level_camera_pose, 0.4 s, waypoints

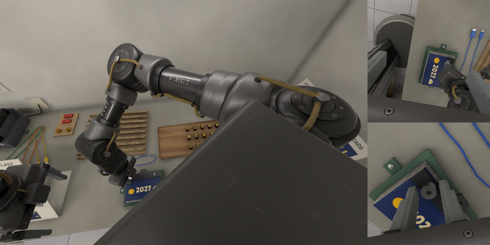R -228 670 173, 0 100 0, 27 0 96, 30. L -319 417 46, 0 100 0, -14 0 99, 110. Base. Head -44 56. Camera 735, 0 83 56, 100 0 0
R443668293500600500527500596030 L420604261500600500486500599110 B500500500 E500500

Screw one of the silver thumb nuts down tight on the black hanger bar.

R443668293500600501438499578030
